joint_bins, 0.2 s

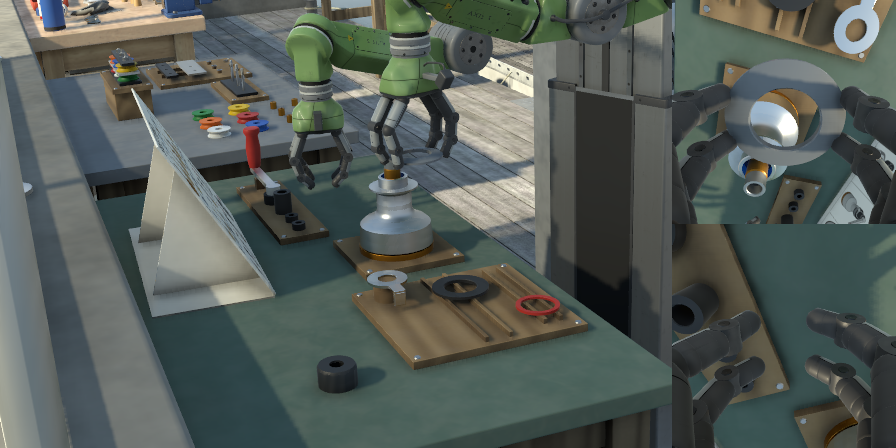R joints 11 -25 46 86 129 136 -26, 403 -261 78, 0 0 -100, -80 60 0, 30, tips 18 -23 146, 18 23 146, -18 23 146, -18 -22 146. L joints -17 -21 89 44 123 143 -45, 473 81 208, 1 1 -100, 100 -9 1, 70, tips 19 44 147, 18 -42 147, -18 -42 147, -18 43 147. Torso joints 805. Base. Camera 1526 1302 686, -56 -76 -34, -79 61 -7

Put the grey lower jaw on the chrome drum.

128 128 128 128 128 128 128 60 128 128 128 128 128 128 128 128 128 128 128 128 106 132 126 130 120 138 151 111 128 128 128 128 128 128 128 128 128 128 128 128 128 128 128 128
